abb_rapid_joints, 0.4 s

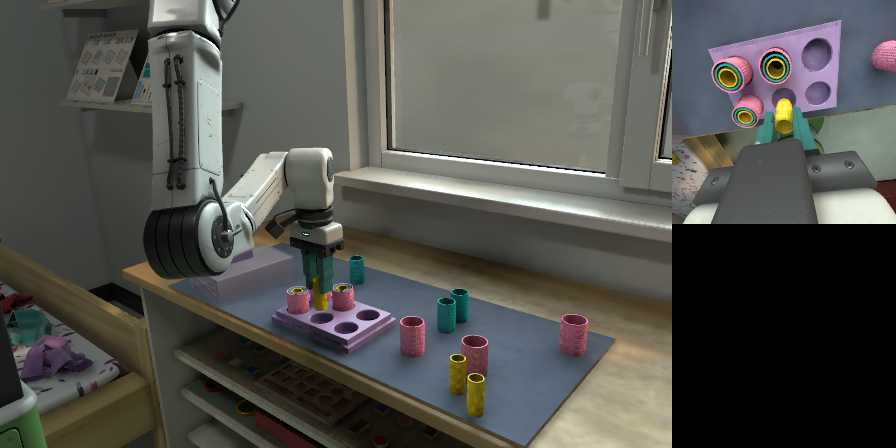R joints -39 -34 14 133 8 -100 29, 522 -22 107, 0 0 -100, 0 -100 0, 25. Torso joints 600. Base. Camera -179 -735 549, 69 65 -31, 67 -74 -5
MoveAbsJ [-39.2,-34.1,14.2,132.9,7.8,-99.6,28.7], vmax, fine, tool0;
g_MoveTo 25.1;
Set_torso [599.5];
Set_base [0.0,0.0,0.0];

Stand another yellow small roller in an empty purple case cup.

MoveAbsJ [-38.8,-34.1,12.9,126.2,7.0,-92.7,28.3], vmax, fine, tool0;
g_MoveTo 35.1;
